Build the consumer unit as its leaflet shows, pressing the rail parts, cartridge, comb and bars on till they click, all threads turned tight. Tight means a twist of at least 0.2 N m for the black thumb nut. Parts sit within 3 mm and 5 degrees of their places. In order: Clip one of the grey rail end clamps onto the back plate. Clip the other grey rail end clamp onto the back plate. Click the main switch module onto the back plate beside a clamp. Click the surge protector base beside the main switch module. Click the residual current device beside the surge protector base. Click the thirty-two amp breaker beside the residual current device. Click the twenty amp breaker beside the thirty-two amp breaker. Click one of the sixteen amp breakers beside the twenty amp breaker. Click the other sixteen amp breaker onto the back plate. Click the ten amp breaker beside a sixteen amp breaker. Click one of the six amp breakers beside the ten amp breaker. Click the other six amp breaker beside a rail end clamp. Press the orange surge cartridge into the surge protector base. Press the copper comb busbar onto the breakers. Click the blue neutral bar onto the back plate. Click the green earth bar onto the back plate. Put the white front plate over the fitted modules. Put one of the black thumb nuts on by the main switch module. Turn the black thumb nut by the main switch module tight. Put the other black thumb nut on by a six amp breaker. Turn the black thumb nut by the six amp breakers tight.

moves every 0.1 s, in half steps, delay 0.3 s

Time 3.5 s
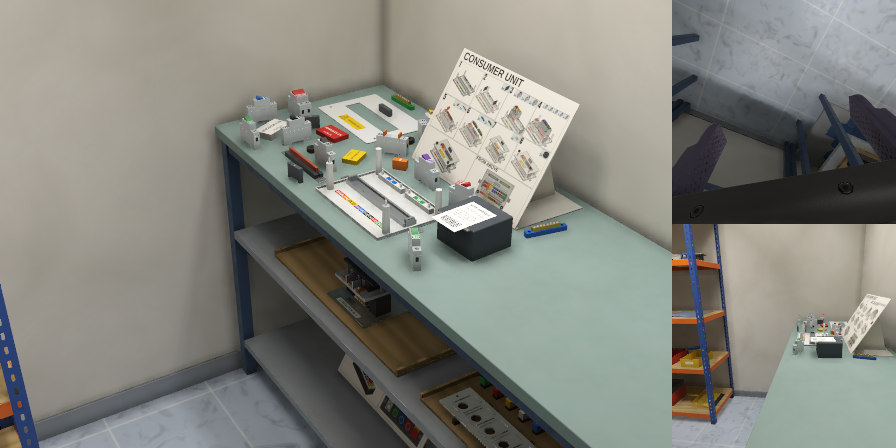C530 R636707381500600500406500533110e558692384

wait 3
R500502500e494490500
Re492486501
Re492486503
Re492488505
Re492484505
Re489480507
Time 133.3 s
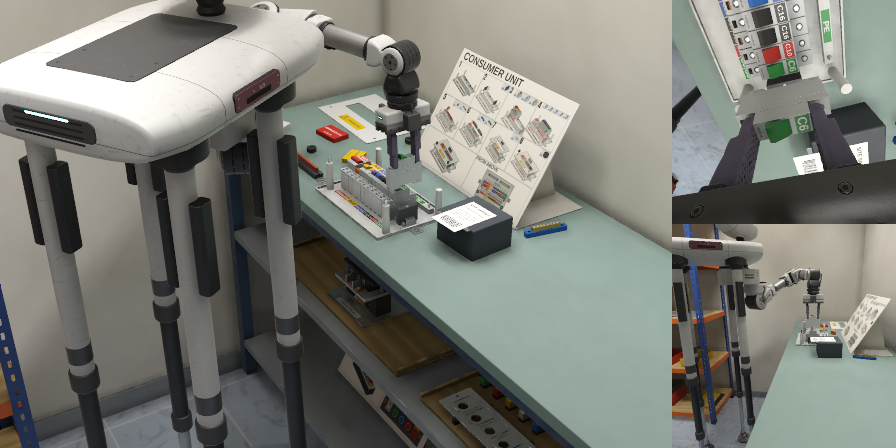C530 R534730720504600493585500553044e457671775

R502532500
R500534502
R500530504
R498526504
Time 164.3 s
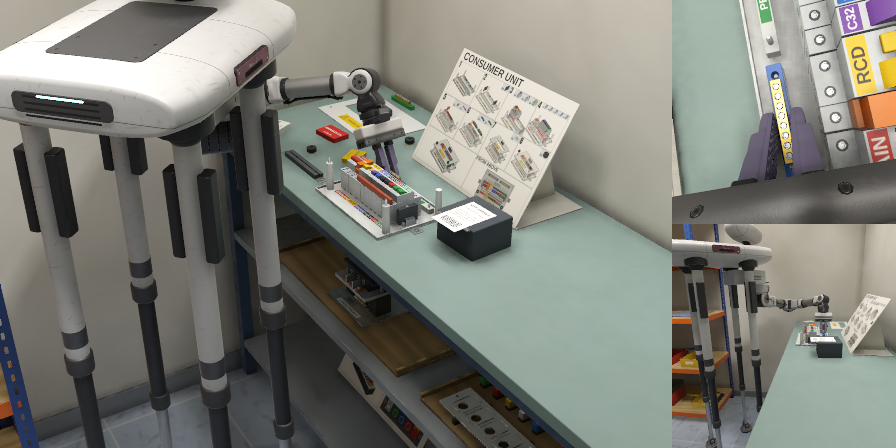C530 R528761763527586457415500447013e425725804

R500494502
hold
hold
R500496502500500500510
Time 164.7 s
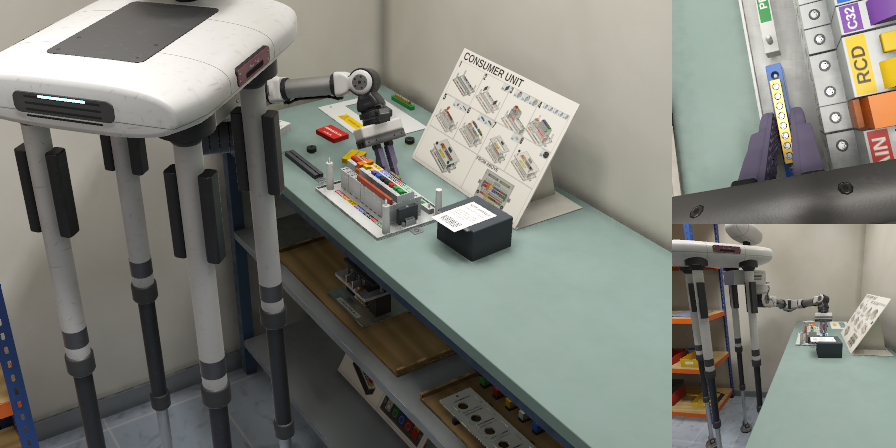C530 R528761763527586457415500447013e425725805

R500498502500500500508
hold
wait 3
R500502498
hold
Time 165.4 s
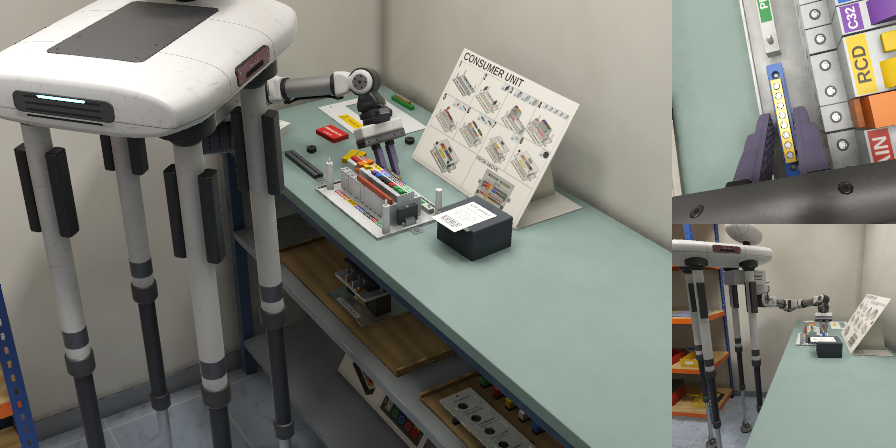C530 R528761764527586457415500447021e425725805

hold
hold
R500478500
R502456504500496500540
R514440525502488504540
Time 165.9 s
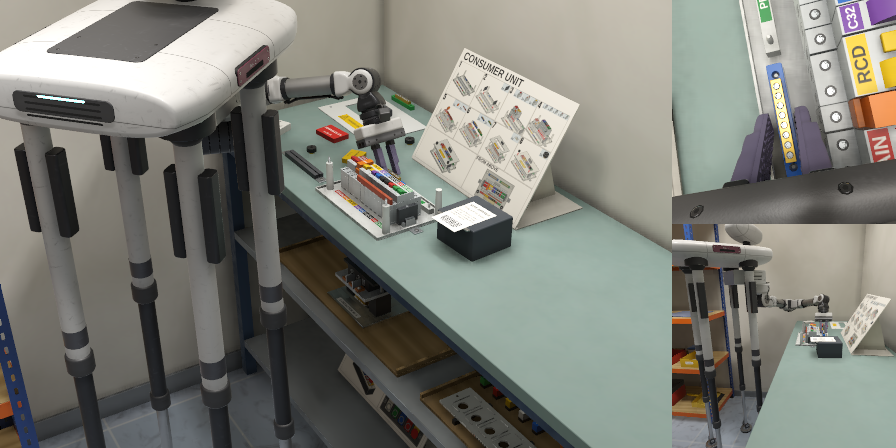C530 R528761763527587458415500447021e425725805

R529436548505478508540
R542432569505468508540
R547428581505460508540
R544432591507454509540
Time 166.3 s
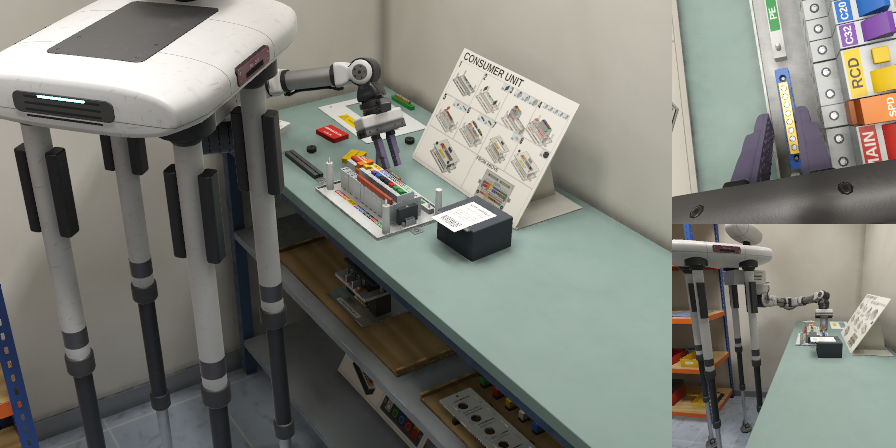C530 R529753766527587459417499444021e427720806

R537442601507452509540
R527458610506450506538
R516472617506448504500
R504488621506448502500
